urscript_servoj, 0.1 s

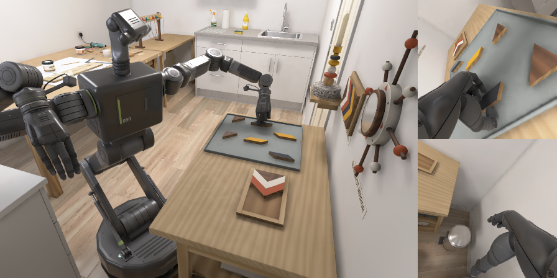R joints 126 88 -73 132 -84 97 -136, 331 -339 259, 0 0 -100, 100 0 0, 96, tips 15 -12 123, 21 106 124, 4 106 125, -13 107 122, -28 104 102. L joints 66 104 -79 79 141 -68 -107, 313 603 16, 16 8 -98, -44 90 0, 21, tips 17 -22 106, 17 -72 108, 6 -44 74, -10 -40 66, -22 -40 59. Torso joints 212. Base. Camera 964 -464 663, -59 61 -53, 71 71 2
servoj([2.1966, 1.5410, -1.2737, 2.3076, -1.4689, 1.6892, -2.3700]) # right
rq_move(0) # right
set_thumb([0.015, -0.012, 0.123]) # right
set_index([0.021, 0.106, 0.124]) # right
set_middle([0.004, 0.106, 0.125]) # right
set_ring([-0.013, 0.107, 0.122]) # right
set_little([-0.028, 0.104, 0.102]) # right
servoj([1.1562, 1.8068, -1.3866, 1.3836, 2.4641, -1.1817, -1.8653]) # left
rq_move(200) # left
set_thumb([0.017, -0.022, 0.106]) # left
set_index([0.017, -0.072, 0.108]) # left
set_middle([0.006, -0.044, 0.074]) # left
set_ring([-0.010, -0.040, 0.066]) # left
set_little([-0.022, -0.040, 0.059]) # left
set_torso([0.212])
set_base([0.000, 0.000, 0.0000])

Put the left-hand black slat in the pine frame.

servoj([1.1547, 1.8045, -1.3901, 1.3850, 2.4640, -1.1759, -1.8665]) # left
rq_move(199) # left
set_middle([0.006, -0.043, 0.074]) # left
set_little([-0.021, -0.039, 0.058]) # left
